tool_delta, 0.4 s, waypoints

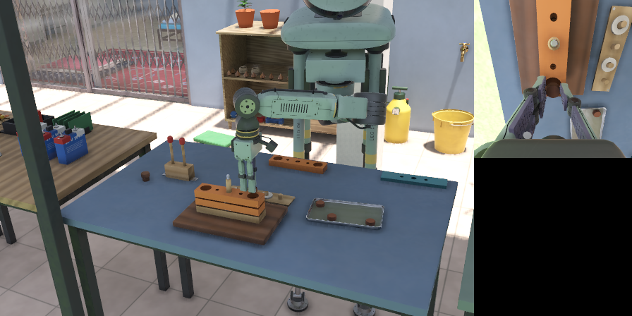R -1 688 1325, 0 100 0, 41 0 91, 24. Base. Camera 826, -2 42 91, 100 6 0

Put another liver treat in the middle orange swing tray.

R500500522500500500498 B499500500
